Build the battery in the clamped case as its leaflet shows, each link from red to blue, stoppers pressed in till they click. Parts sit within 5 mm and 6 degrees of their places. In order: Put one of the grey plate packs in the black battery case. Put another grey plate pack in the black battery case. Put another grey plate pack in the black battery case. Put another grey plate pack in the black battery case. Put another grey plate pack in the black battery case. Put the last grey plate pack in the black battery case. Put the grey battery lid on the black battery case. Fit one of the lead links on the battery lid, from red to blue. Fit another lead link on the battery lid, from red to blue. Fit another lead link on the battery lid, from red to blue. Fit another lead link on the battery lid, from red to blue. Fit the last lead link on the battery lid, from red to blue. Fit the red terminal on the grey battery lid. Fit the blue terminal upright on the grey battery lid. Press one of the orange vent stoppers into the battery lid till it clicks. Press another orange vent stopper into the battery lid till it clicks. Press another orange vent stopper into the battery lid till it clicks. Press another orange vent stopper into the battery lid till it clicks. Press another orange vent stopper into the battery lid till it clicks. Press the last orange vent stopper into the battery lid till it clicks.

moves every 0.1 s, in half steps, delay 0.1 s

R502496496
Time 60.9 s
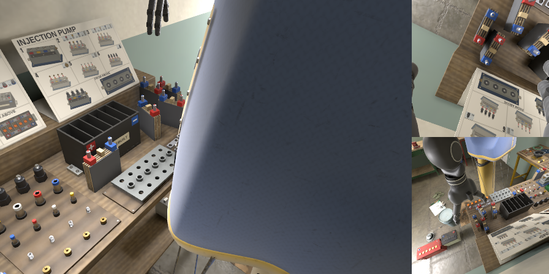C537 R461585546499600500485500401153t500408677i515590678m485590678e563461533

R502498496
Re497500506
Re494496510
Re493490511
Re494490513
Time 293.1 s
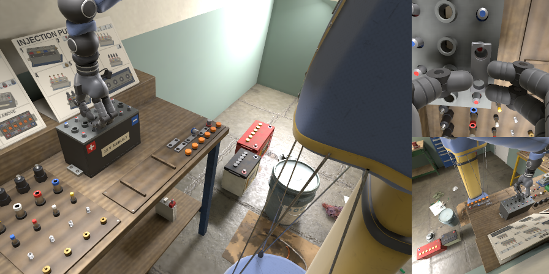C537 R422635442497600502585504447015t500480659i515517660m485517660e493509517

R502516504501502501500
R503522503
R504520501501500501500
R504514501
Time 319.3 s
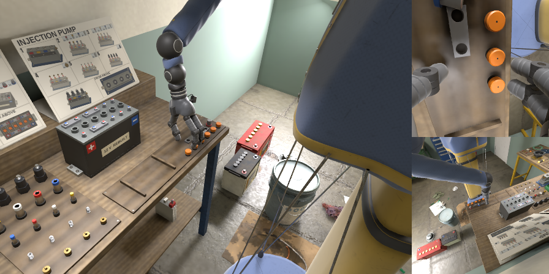C537 R495670472521596483573473437076t500448677i515547677m485546676e533530563

R490480510507522507500t500511487i500489488m500490490
R486496514513534510500t500511488i500490496m500490497
R483504517514540511500t500509492i500490499m500494499
R483508517516540512500i500494499m500494499
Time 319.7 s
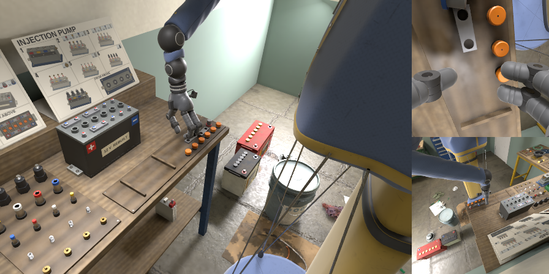C537 R491666474513598485564480426045t500463663i515531661m485530661e535527565

R481508517517542511500t500504499i500496500m500496500
R481508515519540510500t500506500i500498500e471506478
R482506513517534508500t500503500i500500499m500501500
R487506510513526507500t500503499i500499499m500499499
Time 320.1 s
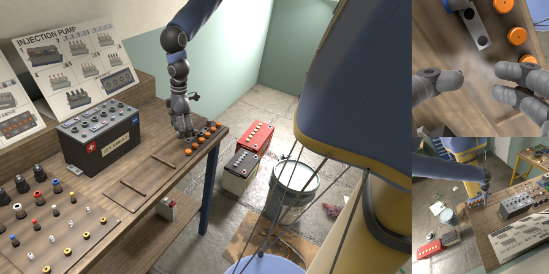C537 R487667478503600494540493408031t500471659i515524660m485524660e535529565

R496504507507514504500t500502500m500499500
Rt500501500i500499500m500498500
Rt500502499i500497499m500497499
R503500500500500500500t500501500i500500501m500499500
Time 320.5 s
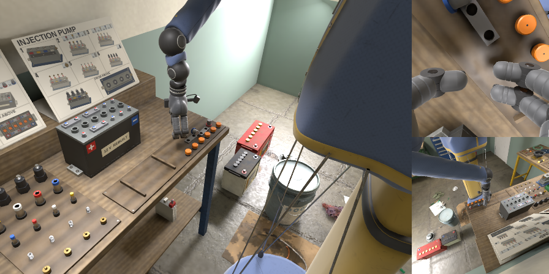C537 R485668480500600500528500404027t500474659i515523659m485523660e533530563

Rt500502500i500500501
R506500497498500496500t500497506i500506506m500505506
R508500494498500493500t500486515i500513512m500514512
R514498491497500489500t500479517i500518514m500518514
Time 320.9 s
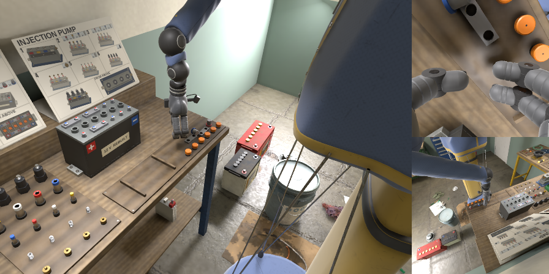C537 R485668479501600500528499404027t500475660i515524661m485523661e532530563

R517496488495500485500t500483511i500519512m500519512
R518496487494502483500t500491504m500513507
R518496487493502482500i500507503
R520496488493502482500t500499499
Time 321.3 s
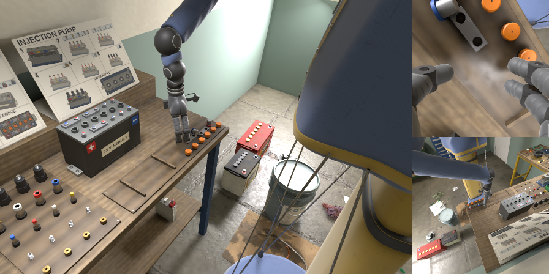C537 R488667477510599497528494404069t500454677i515545677m485545677e530530561

R518494487494502483500t500498499
R518496487495502482500t500498500
R518496487495502482500
R517496485494502483500
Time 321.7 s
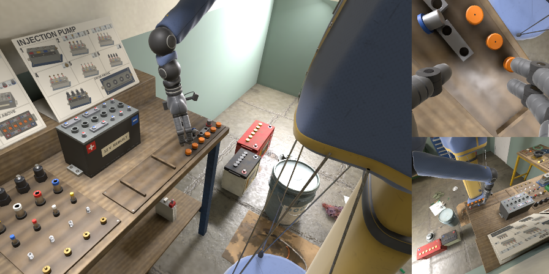C537 R492666474523597492525486404073t500452676i515547678m485547678e528531559

R518496487494502483500e473508474
R518498487494502483500e471508472
R517498488494504483500
R515500490495504485500
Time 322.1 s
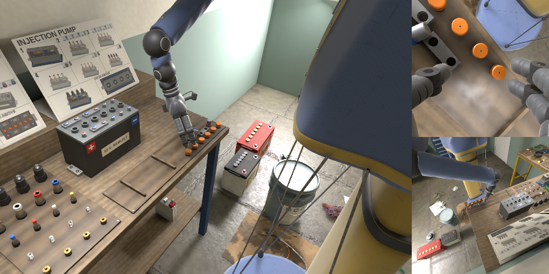C537 R495665471534593488521480404074t500451677i515547678m485547678e525532557

R513506493497502489500
R510512496498500493500
R508516497
R506514500
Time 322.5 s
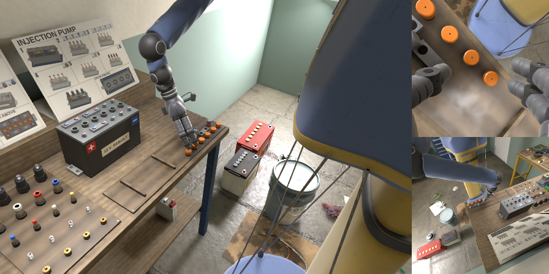C537 R497666469542590485518476405074t500451677i515547678m485547678e523534555

R503510500
hold
hold
hold
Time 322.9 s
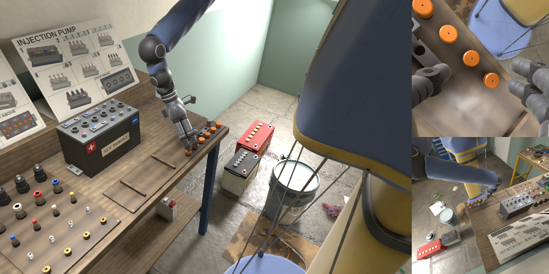C537 R498668468542589485518476405074t500451677i515547678m485547678e523536554

R501504501
R503506503
R504508501
R503508500
R503510500
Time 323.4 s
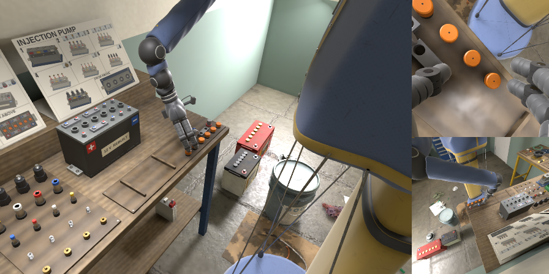C537 R498669468542589485518476405074t500451677i515547678m485547678e523536554

R504510501
R504510501
R501508501
R501506501
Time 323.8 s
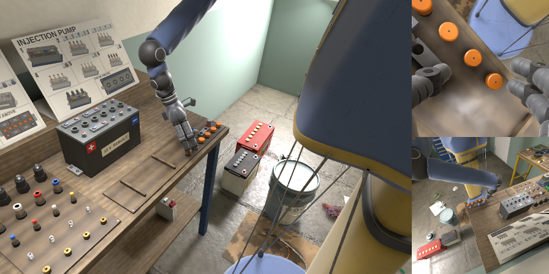C537 R498671468542589485518476405074t500451677i515547678m485547678e523537553

R503500500
hold
hold
hold
hold
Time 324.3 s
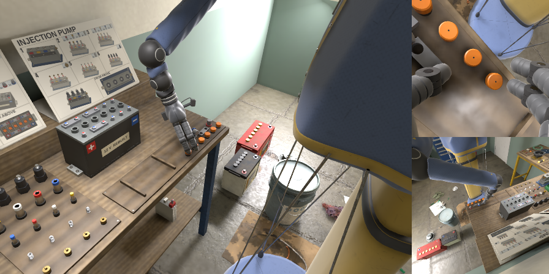C537 R498671468542589485518476405074t500451677i515547678m485547678e523538553

hold
R501502501
R499502501
R497502500
R496500499
R494500497
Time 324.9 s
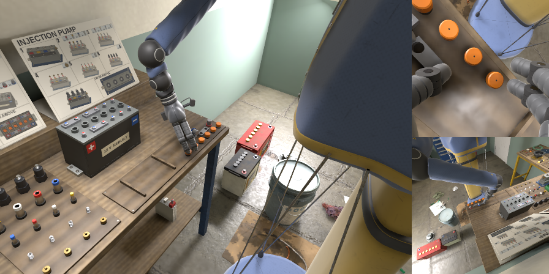C537 R497671468542589485518476405074t500451677i515547678m485547678e523538553

R494502497
R496502499
R496502499
R494502500
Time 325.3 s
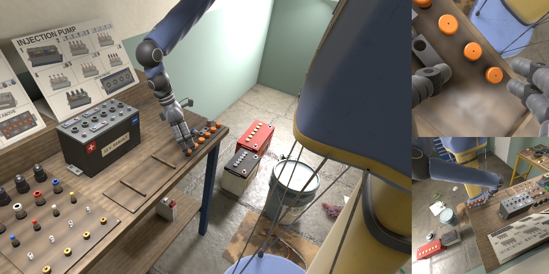C537 R495671468542589485518476405074t500451676i515547678m485547678e522538552

R496502499
R494502497
R494502497
R496502499
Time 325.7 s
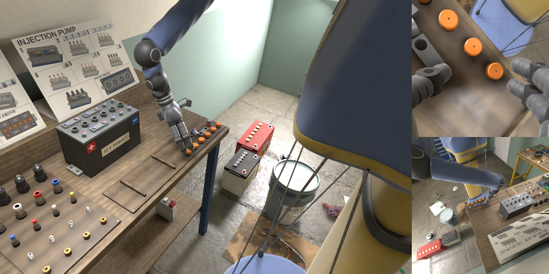C537 R494671467542589485518476405074t500451676i515547678m485547678e521538551

hold
R500502500t500499501
hold
Rt500498500
hold
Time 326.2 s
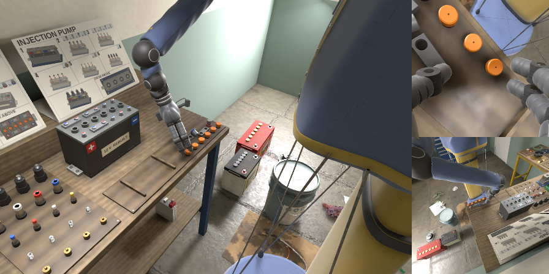C537 R493671467542590485518476405074t500452677i515547678m485547678e520538550

hold
R497502500
R489502497
R483502495
R479502493
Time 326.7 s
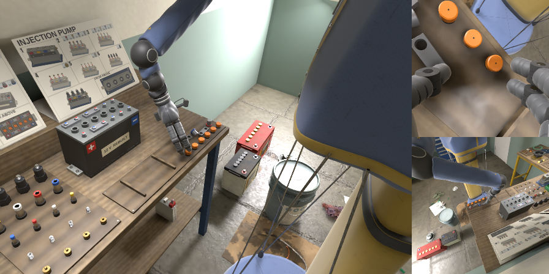C537 R491671466542589485518476405074t500451676i515547678m485547678e519538549

R477502495
R479500493
R484492496
R490484499t500504497i500496495m500496495
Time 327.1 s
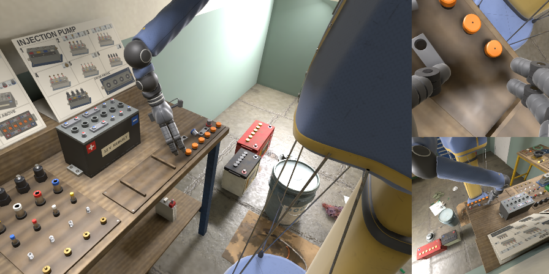C537 R486671465542589485518476405075t500450676i515547678m485547678e516538546

R497484506502496507500t500510490i500488483m500488483
R500488511503490514500t500512484i500488483m500488483
R502494516503488517500t500512486i500489488m500490488
R503498517505486518500t500508492i500490496m500490496
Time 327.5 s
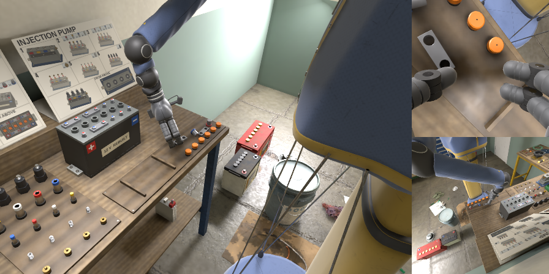C537 R484668466537592488523478405050t500462664i515534662m485534662e517535547

R505500515505486518500t500505497i500490499m500490499
R503500517503486520500t500503499i500495500m500495500e500486503
R502500518503488520500t500504500i500496500m500496500e503488506
R502500518505488521500t500506500e506490508
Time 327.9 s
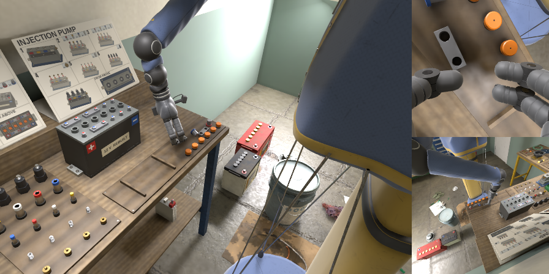C537 R484668470526596494535485408034t500469658i515525660m485525660e519531551

R503502517505488521500t500503500i500499500m500499500e507494510
R503500517502488521500t500503499i500499499m500499499e512496511
R503502517502488521500t500499500i500499500m500499500e514498514
R503502517502490521500t500501499i500498499m500498499e516498515
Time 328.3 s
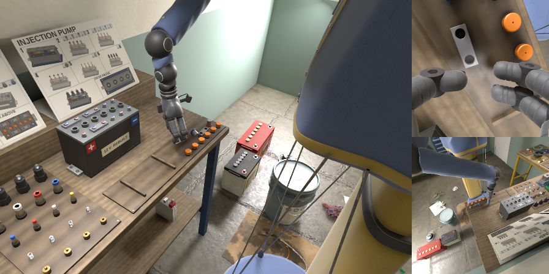C537 R483668473512599498545493411027t500474658i515523660m485523660e523529555

R505502515502492516500t500502500i500500501m500500501
R502498513502494513500i500499500m500499500
R502500507500496508500t500501501i500501501m500501501
hold
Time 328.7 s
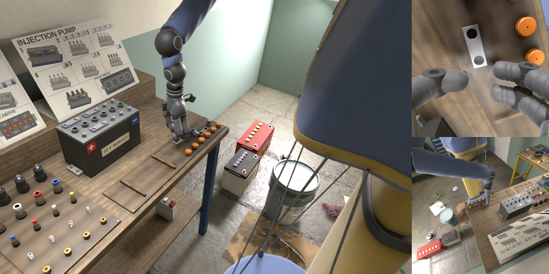C537 R483668476501600500550499413025t500475658i515522660m485522660e527527559

hold
hold
R509504505500494500500
R516508512500486500500
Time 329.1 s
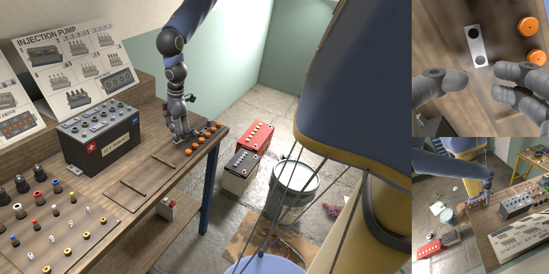C537 R483668476500600500551500414026t500475659i515523660m485523660e528528560

R523514519500476500500
R527518523500470500500
R529522525500468500500
R524524521500472503500
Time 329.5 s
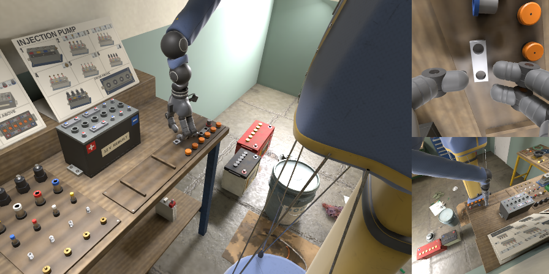C537 R488671480501600500565500424026t500475659i515523660m485523660e531528562

R517528514500482503500
R510532507500492500500
R506528503e483516483
R504518501
